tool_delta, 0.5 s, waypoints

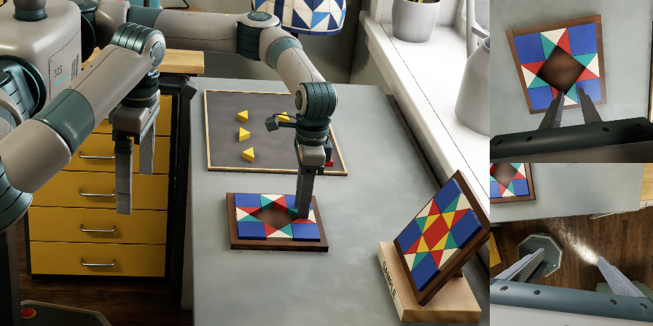R -133 740 1231, 0 100 0, -16 0 -99, 128. L 199 931 1510, 0 100 0, -6 0 100, 35. Camera 967, 4 48 88, 100 -8 0

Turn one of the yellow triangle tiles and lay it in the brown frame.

R500500500500500500500 L500523481500500491500
